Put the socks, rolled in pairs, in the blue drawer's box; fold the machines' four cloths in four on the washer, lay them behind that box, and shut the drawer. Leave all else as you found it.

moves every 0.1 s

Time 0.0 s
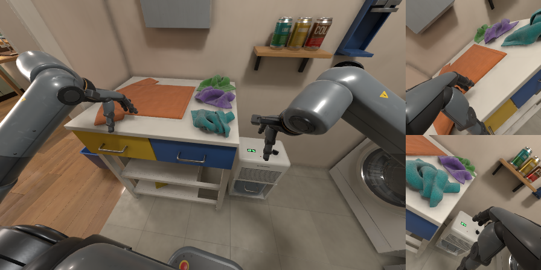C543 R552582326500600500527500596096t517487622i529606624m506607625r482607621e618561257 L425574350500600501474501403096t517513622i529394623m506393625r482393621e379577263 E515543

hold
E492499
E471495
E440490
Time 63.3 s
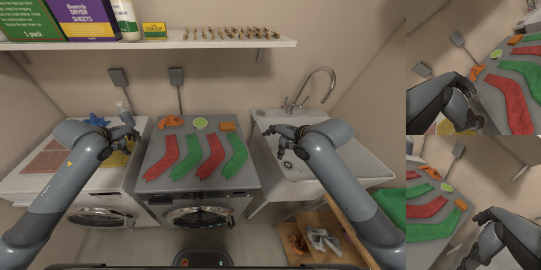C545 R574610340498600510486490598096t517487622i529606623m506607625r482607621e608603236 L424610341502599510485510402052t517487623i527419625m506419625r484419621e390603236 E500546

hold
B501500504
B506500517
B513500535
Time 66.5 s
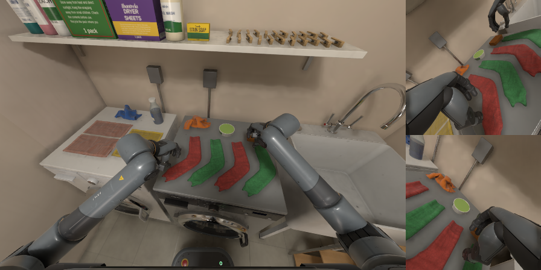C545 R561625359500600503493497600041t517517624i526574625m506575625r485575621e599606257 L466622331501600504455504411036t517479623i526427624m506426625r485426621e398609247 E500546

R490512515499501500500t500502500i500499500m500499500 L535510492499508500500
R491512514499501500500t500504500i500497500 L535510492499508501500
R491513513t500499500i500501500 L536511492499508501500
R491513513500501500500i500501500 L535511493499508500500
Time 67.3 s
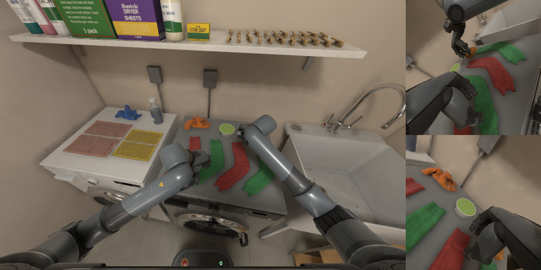C545 R553637371500600500497500600038t517519623i526573625m506574625r485574621e590608267 L499633324500600500435500424037t517480624i526427624m506426625r485426621e412614259 E500546

R494513508 L534514493500507499500
R495512508 L533515493500506500500
R495512507500501500500 L532515493500506500500
R496512505 L530515494500506499500
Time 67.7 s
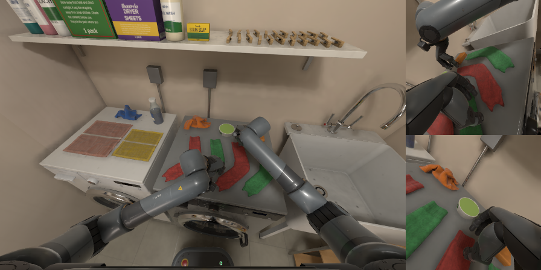C545 R551643375500600500498500600038t517519623i526573625m506574625r485574621e587608269 L514640321499600500427499431037t517480624i526427624m506426625r485426621e421616263 E500546

R497511504 L527514495500505499500
R498510503 L521514496500504500500
R498509502 L515514497501503500500
R498509501 L509513498
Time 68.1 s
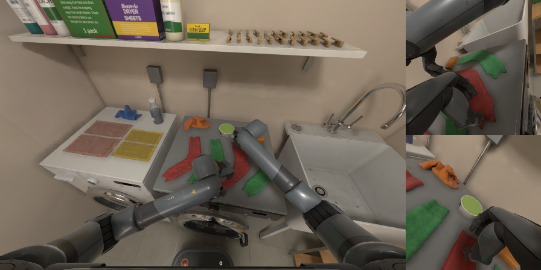C545 R549648376500600500498500600038t517519623i526573625m506574625r485574621e585609270 L523646320499600500423500436037t517480624i526427624m506426625r485426621e427617265 E500546

R499509501 L504513498500501499500
R500507500 L502510499
hold
L500501500
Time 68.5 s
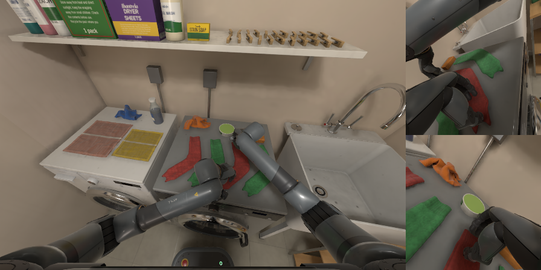C545 R549650376500600500498500600038t517519623i526573625m506574625r485574621e584609269 L525650319500600500423500437037t517480624i526427624m506426625r485426621e427618264 E500546

hold
hold
R500501497 L501501500
R500503493 L502502501
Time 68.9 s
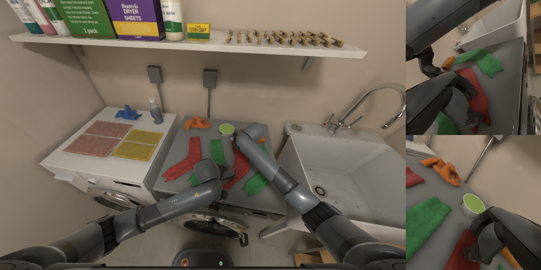C545 R549651376500600500498500600038t517519623i526573625m506574625r485574621e585610269 L525651319500600500423500437037t517480624i526427624m506426625r485426621e427618264 E500546

R501504492 L502503502
R500503492 L502503502
L501502501
hold
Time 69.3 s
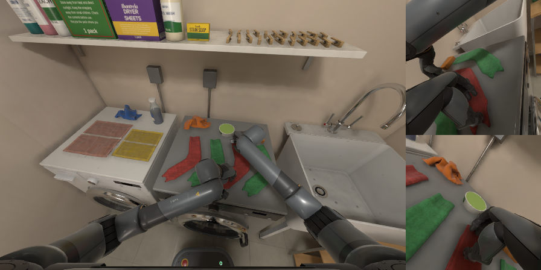C545 R549652373500600500498500600038t517519623i526573625m506574625r485574621e585611266 L526652320500600500423500437037t517480624i526427624m506426624r485426621e428618264 E500546

R500500500
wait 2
R500501500 L500502500
R500502500 L500503500
R500502500
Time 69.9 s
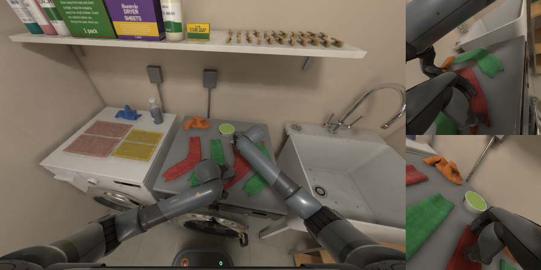C545 R549652373500600500498500600038t517519623i526573625m506574625r485574621e585611266 L526652320501600500423501437037t517480624i526427624m506426624r485426621e428618264 E500546

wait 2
Lm500500501
Li500499501
R500502500
R500503501
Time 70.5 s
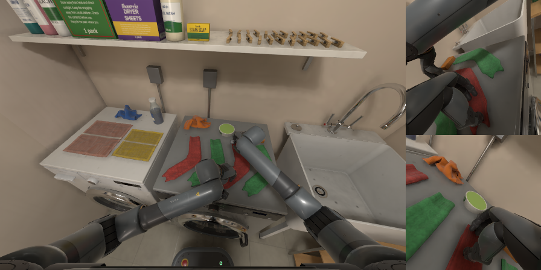C545 R549653373500600500498500600038t517519623i526573625m506574625r485574621e585611266 L526652320501600500423501437037t517481624i526427625m506427625r485426621e428618264 E500546

Lt500499499
Lm500499500
R500500500 Li500498500
hold
Lt500501501
R500502500
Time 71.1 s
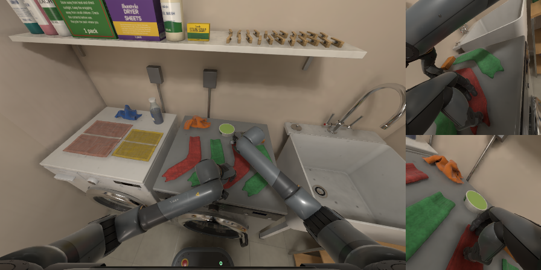C545 R549653373500600500498500600038t517519623i526573625m506574625r485574621e585611266 L526652320501600501423501437037t517480623i526427625m506427625r485426621e428618264 E500546

R500503500 Lm500499500
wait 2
R500503500
R500504500 Lm500499501
R500504500t500501500m500501500
hold
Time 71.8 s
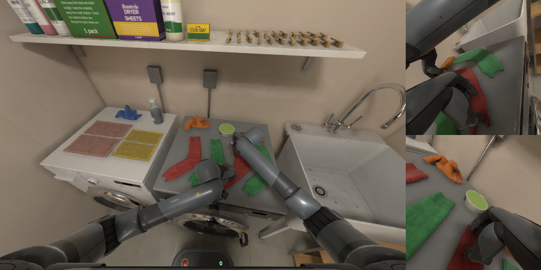C545 R549654373500600500498500600038t517520623i526574625m506574624r485574621e585611266 L526652320501600501423501437037t517480623i526426625m506426625r485426621e428618264 E500546

Lt500500499
hold
Rt500503500i500498500m500498500r500498500 Lt500498500i500502500m500502500r500502500
Rt500504500m500499500r501494500 Lt500494499i500503499r501506500
R500503500t501513498i499493499m500496499 Lt501486498i499508499m500504499
Rt502525494i499487497m500493498 Lt502477494i499513497m500507498r500505500
Rt503530490i499483495m500491497r500497500 Lt502475492i499515496m500508497r500503500
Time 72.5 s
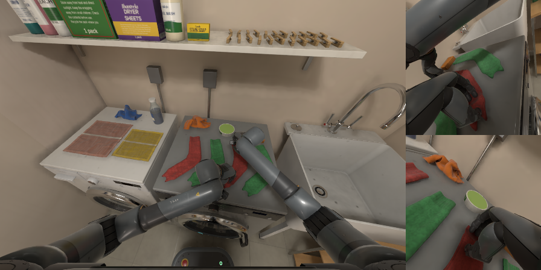C545 R549654373500600500498500600021t517530622i525567624m506570623r486568621e585611266 L526652320501600501423501437019t518468621i525433624m506430624r486432621e428618264 E500546

Rt503525490i499485495m500491498r500496500 Lt502478492i499515496m500509498r500504500
Rt501512495i499491498m500493499r500495500 Lt501489496i499509498r500504500
Rt501507498i499493499m500496500r500495500 Lt501494499m500504500r500505500
Rt501506499m500497501r500496500 Lt501495499m500503500r500505500
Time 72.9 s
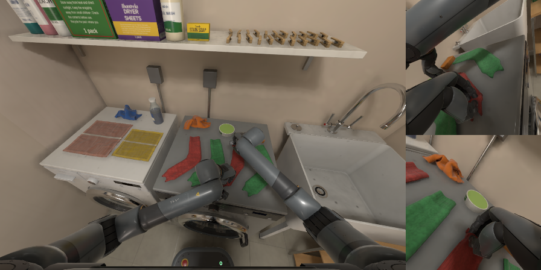C545 R549654373500600500498500600000t518544618i525559622m506561622r486563621e585611266 L526652320500600500423501437000t518455618i525440623m506439622r486436621e428618264 E500546

Rt501507498i499492498m500497500r500496500 Lt501496499i499508498r500505500
Rt501506498m500497500r500496500 Lt500496499m500503500
Rt501508498i499491498m500497500r500496500 Lt501494498i499510497m500503500r500503500
Rt501509497m500497500 Lt501491497i499511497m500504500
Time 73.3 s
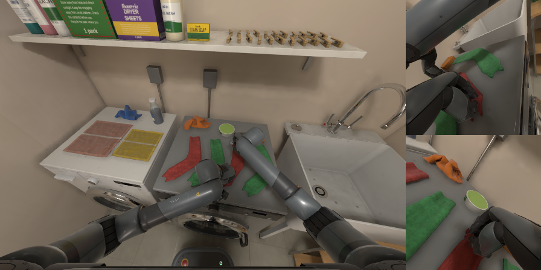C545 R549654373500600500498500600000t518544619i525559623m506559622r486559621e585611266 L526652320501600500423501437000t518455619i525440623m506441622r486441621e428618264 E500546

Rt501513495i499488496m500496499r500498500 Lt502487494i499514495m500505499r500502500
Rt502517492i499485494m500494498r500498500 Lt502483492i499516494m500506498
Rt503519491i499484494m500494498r500498500 Lt503481491i499517494m500506498r500502500
Rt503520490i499483493m500494498r500498500 Li499518493
Rt503521490i499482493m500493498r500498500 Lt503480490i498519493m500506498r500502500
Rt504521489m500493497 Lm500507497r500502500
Rt504522489r500498500 Li498520492r500502500
Ri498481492m500492497 Lt503479489m500508497r500502500
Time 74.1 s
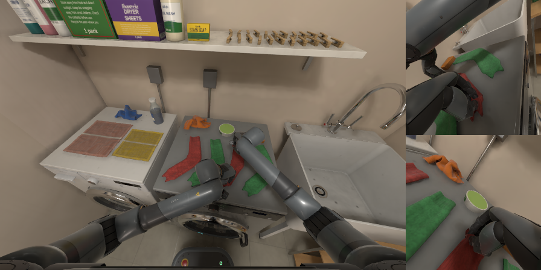C545 R549654373500600500498500600000t517545620i524558624m506556623r487554621e585611266 L526652320501600500423501437000t518454620i525440624m506444623r487445621e428618264 E500546

hold
Rr500499500 Li498520492
Rt504523488m500491496r500499500 Lt503478489
Ri498481492 Li498521492r500501500
Lm500508496
R501502500r500499500 Lt503477488i498521491
R501499500i498481491 L500499500i498522491m500509496r500501500
R501495500 L500495500
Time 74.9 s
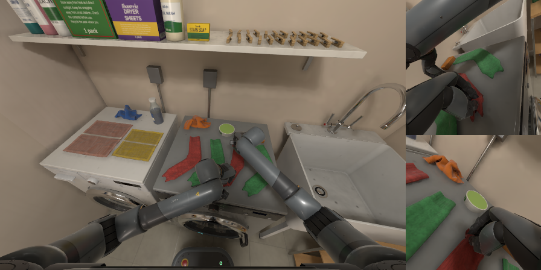C545 R549653373500600500498500600000t517545620i524557625m506556624r487552621e585611266 L526651320501600500423501437000t518454620i525441625m506444624r487448621e428618264 E500546

R500491501 L500492501
R500490501 L500491500r500501500
R500490500 L500490499t504476487i498522490m500509496
R500490500 L500490500
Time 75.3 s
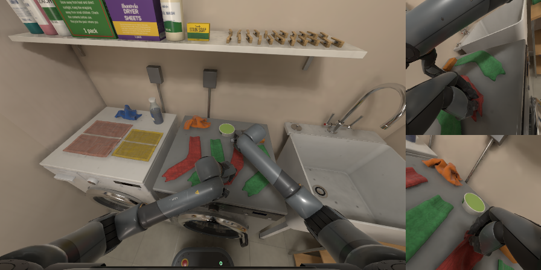C545 R549649373500600500498500600000t517545620i524557624m506556624r487552621e586611267 L526647320500600500423501437000t518454620i525441625m506444624r487449621e428618265 E500546

R500490500 L500491500
R500492500 L500492500
R500495500 L500495500
hold
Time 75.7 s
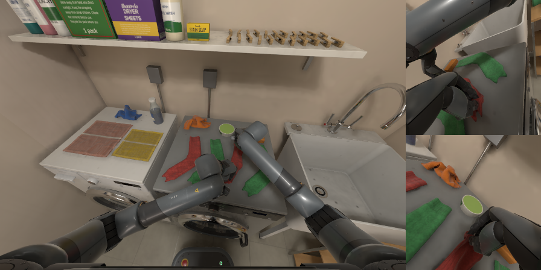C545 R549646373500600500498500600000t517545620i524557624m506556624r487552621e586610267 L526645320500600500423500437000t518454620i525441625m506444624r487449621e428617266 E500546

hold
hold
R496493500 L496493501
R491487500 L492486502
R487485501 L488485503
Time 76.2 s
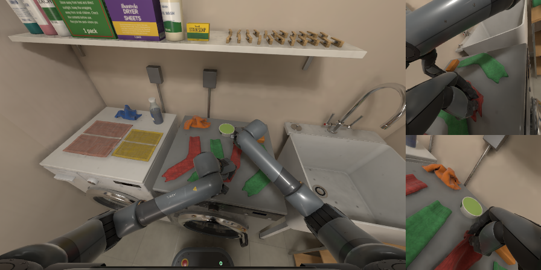C545 R548644373500600500498500600000t517545620i524557624m506556624r487552621e585610268 L524642321500600500423500437000t518454620i525441625m506444624r487449621e427617266 E500546

R485488501 L485488504
R482491502e494497509 L482491505
R479494503e492497511 L479494504
R476496504 L477496504
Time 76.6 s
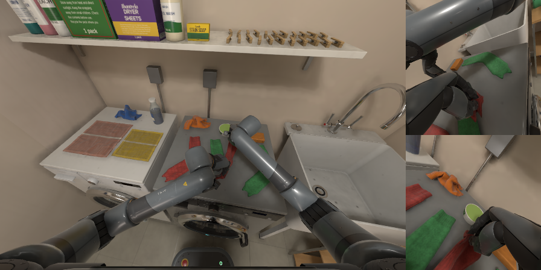C545 R541640374500600500498500600000t517545620i524557624m506556624r487552621e583609272 L518638322501600500423501437000t518454620i525441625m506444624r487449621e422615266 E500546

R474498504 L474499505
R473499505 L472500506
R472500505 L472500505
R472500505 L473500505
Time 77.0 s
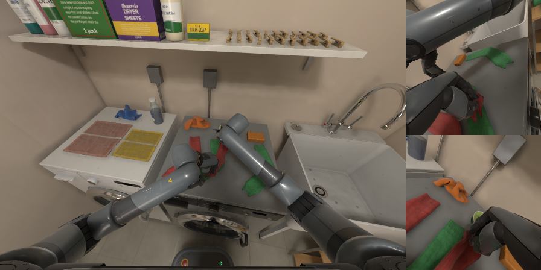C545 R528639376500600500498500600000t517545620i524557624m506556624r487552621e576609277 L505637325501600500423501437000t518454620i525441625m506444624r487449621e413613262 E500546

R472500505 L473500505
R473500505 L472500505
R472500505 L472500505
R472500505 L472500505
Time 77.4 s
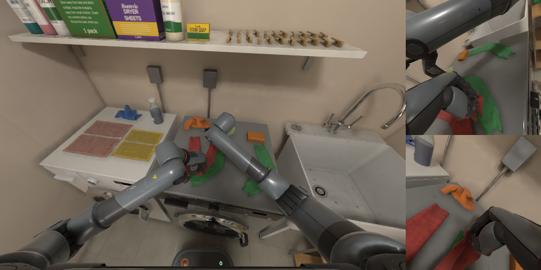C545 R516639379500600500498500600000t517545620i524557624m506556624r487552621e567607281 L493637327500600500423500437000t518454620i525441625m506444624r487449621e405610258 E500546

R472500505 L472500505
R472499505 L472500504
R473500504e483492511 L473500505
R473500504e487489513 L473501505
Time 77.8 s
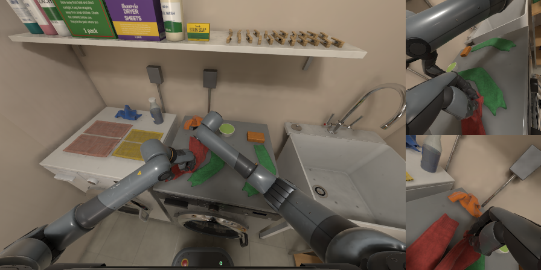C545 R504639381500600500498500600000t517545620i524557624m506556624r487552621e559605286 L480637329500600500423501437000t518454620i525441625m506444624r487449621e398606254 E500546

R474501505e489487514 L473501505
R476502504e491486514 L476502504
R478504504e492486513 L478504504
R481506503e493487511 L481507503
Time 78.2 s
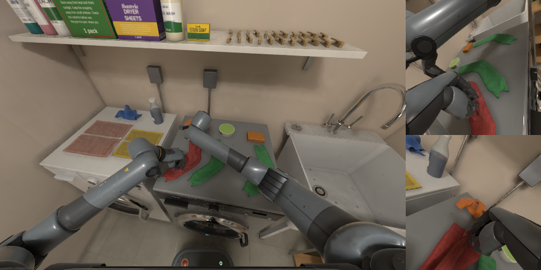C545 R493640383501600500498500600000t517545620i524557624m506556624r487552621e555599292 L470638331500600500423500437000t518454620i525441625m506444624r487449621e392602250 E500546

R485509502e493490509 L485509503
R488511502e492494505 L488511503
R491512502 L491512501
R495507501 L494508500
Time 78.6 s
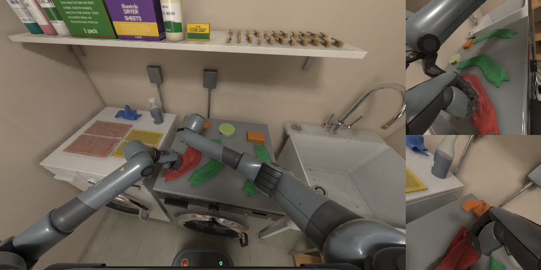C545 R487644384500600500498500600000t517545620i524557624m506556624r487552621e551596294 L464642332500600500422500437000t518454620i525441625m506444624r487449621e390601247 E500546

hold
hold
hold
hold
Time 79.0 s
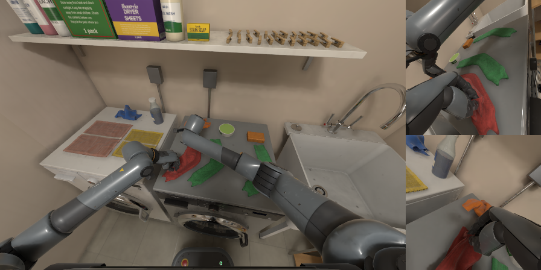C545 R487645384500600501498499600000t517545620i524557624m506556624r487552621e551596294 L463644333500600500423500437000t518454620i525441625m506444624r487449621e390601247 E500546

hold
R503505499 L503504500
R506510498499500500500 L507509499
R507512498 L508511499
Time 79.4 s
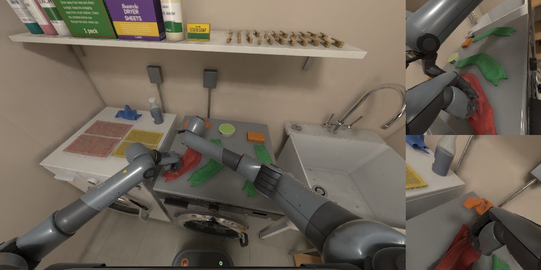C545 R488648384500600500498500600000t517545620i524557624m506556624r487552621e552597294 L465646332500600500422500437000t518454620i525441625m506444624r487449621e391602247 E500546

R506511499 L506511500
R501507500 L501508500
R496504501 L495504500
R493503502 L492503500
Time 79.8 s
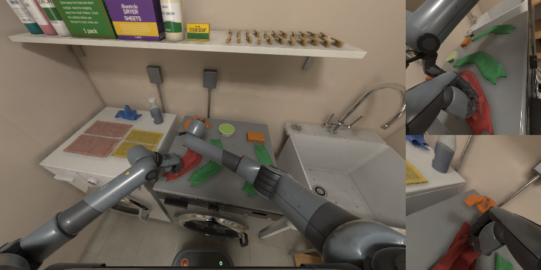C545 R488651384500600500498500600000t517545620i524557624m506556624r487552621e551597293 L465649332500600500423500437000t518454620i525441625m506444624r487449621e392603247 E500546

R492502502 L493503500
R493502502 L493502500
R494502502 L494502500
R496501501 L496502500
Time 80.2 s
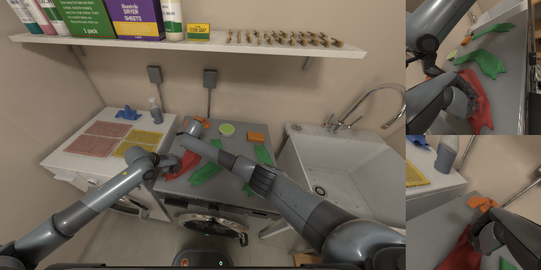C545 R485652385500600500498500600000t517545620i524557624m506556624r487552621e547596294 L462650333500600500423500437000t518454620i525441625m506444624r487449621e391602246 E500546

hold
R500500500
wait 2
Rt503517493i499485494m500494498r500501500 Lt502483492i499517493m500507497r500499500
Rt501501500i500495498m500500499r499506500 Lt500499500i499508497m500501499r500495500
Rt500490503i500502500m500504501r499508500 Lt499511503i500500499m500496500r499492500
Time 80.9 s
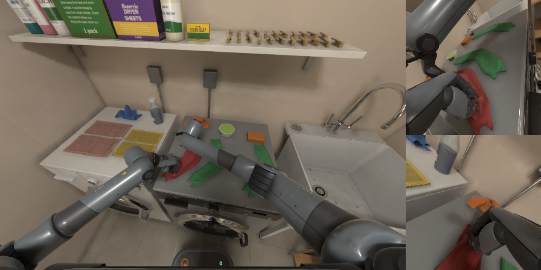C545 R485652385500600500498500600000t517545621i524558625m506557624r487555621e547596294 L462650333500600500423500437000t518455621i525441625m506444624r487446621e391602246 E500546

Rt500487503i500503500m500505501r499508500 Lt499513503i500499499m500495500r499492500
Rt500487503i500504500 Lt499514503i500498500m500495501
Rt500494501i500503500 Lt500507501
Rt500499500i500501500 Lt500502500m500499500
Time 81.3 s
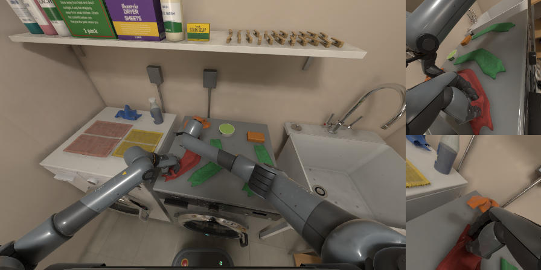C545 R485652385500600500498500600012t517532624i525561624m506561625r486561621e547596294 L462650333500600500422500437012t517468624i525440625m506439625r486440621e391602246 E500546

Rt500499500i500502500m500502500r500502500 Lt500501500i500498500m500498500r500497500
Rt500498500i500502500r500503500 Li500497500
Rt500498500
hold
Rt500498500i500502500m500502500r500502500 Lt500502500i500498500m500498500r500498500
Rt500497500i500503500m500503500r500502500 Lt500503500i500497500m500497500r500497500
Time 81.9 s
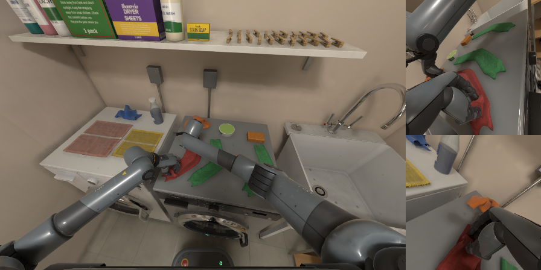C545 R485652385500600500498500600016t517530624i525563624m506563625r486564621e547596294 L462650333500600500422500437016t517469624i525436625m506437625r486437621e391602246 E500546

Li500498500
hold
Rt500498500i500502500m500502500r500502500 Lt500502500i500499500m500498500r500499500
Rt500497500i500503500m500503500r500503500 Lt500503500i500497500m500497500r500497500
hold
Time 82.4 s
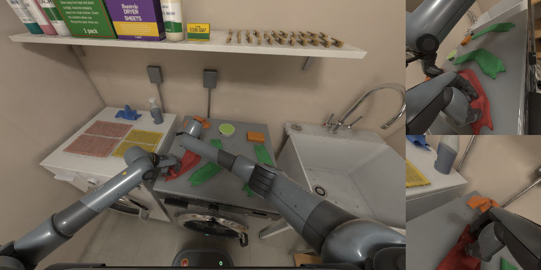C545 R485652385500600500498500600024t517526624i525567624m506567625r486567621e547596294 L462650333500600500422500437024t516474624i525433625m506433625r486433621e391602246 E500546

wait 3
Rt500498500i500502500m500502500r500503500 Lt500502500i500498500m500498500r500499500
Rt500497500i500503500m500503500 Lt500503500i500497500m500497500r500497500
hold
hold
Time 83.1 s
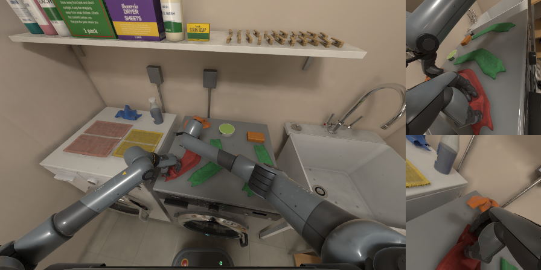C545 R485652385500600500498500600031t516523624i526571624m506571625r485571621e547596294 L462650333500600500422500437031t516477624i526429625m506429625r485429621e391602246 E500546

Rt500498500i500502500m500502500r500502500 Lt501502500i500499500m500499500
Rt500497500i500503500m500503500r500503500 Lt501503500i500497500m500497500r500497500
hold
Lt500502500
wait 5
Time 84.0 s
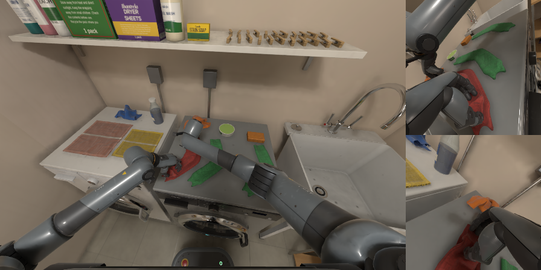C545 R485652385500600500498500600037t516520623i526574625m506574625r485574621e547596294 L462650333500600500422500437037t517480624i526426625m506426625r485426621e391602246 E500546

R500494500 L500493500
R500487500 L500487500
R501484500 L500484500
R501484499 L500484500
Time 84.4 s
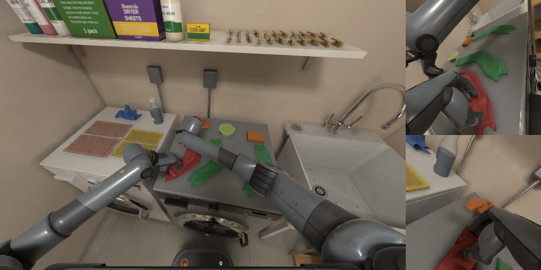C545 R485648385500600500498500600037t516520623i526574625m506574625r485574621e548595294 L462647333500600500422500437037t517480624i526426625m506426625r485426621e390601246 E500546

R504485498 L497484499
R509486496 L492484497
R518488491 L484482493
R527489487 L477481490
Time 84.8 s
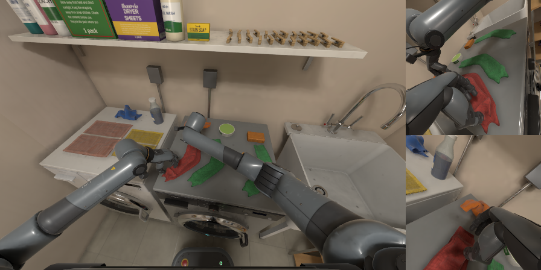C545 R489641382500600500498500600037t516520623i526574625m506574625r485574621e554597293 L458638331500600500423500437037t517480624i526426625m506426625r485426621e386597244 E500546

R534489484e537509491 L471480488
R537490483e539508488 L470481488
R539490482e537507485 L481488492
R539490482e536506483
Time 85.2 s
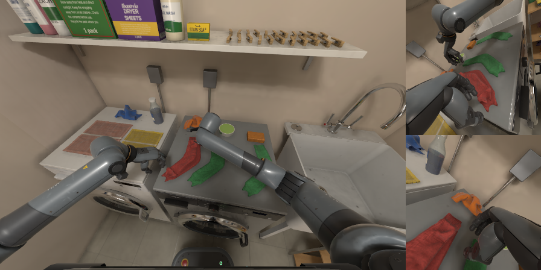C545 R505637375500600500498500600037t516520623i526574625m506574625r485574621e570601288 L447631327500600501422501437037t517480624i526426625m506426625r485426621e380589237 E500546

R539491483e534504482 L500500500
R539491483e533502481
R539490482 L500500500
R536491483
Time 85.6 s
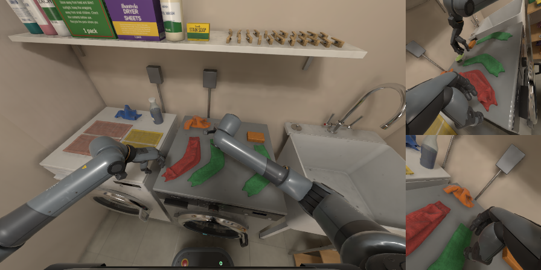C545 R522632367500600500499500600037t516520623i526574625m506574625r485574621e585602279 L447631327500600500422500437037t517480624i526426625m506426625r485426621e380589237 E500546

R522495490
R507499497
hold
hold
